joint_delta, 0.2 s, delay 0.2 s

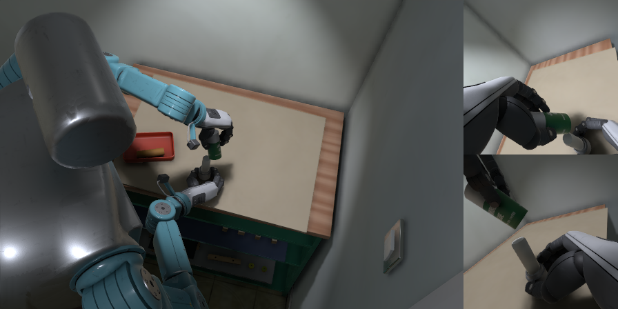R joints 32 4 -84 78 127 57 -13, 445 130 29, 47 78 -41, 86 -51 0, 27, tips 15 25 124, 22 67 125, 4 69 125. L joints 49 34 -56 127 20 -98 65, 466 130 163, 0 -1 -100, -100 -2 0, 26, tips 15 -24 124, 24 -63 125, 6 -67 125. Torso joints 243. Base. Camera 56 -473 1201, 34 44 -83, 87 -49 10

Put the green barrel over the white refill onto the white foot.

R500500500500499500501485t503532489i498478492m500489496 L487498475523472473542485t503469489i498515495m500516493 B500500500
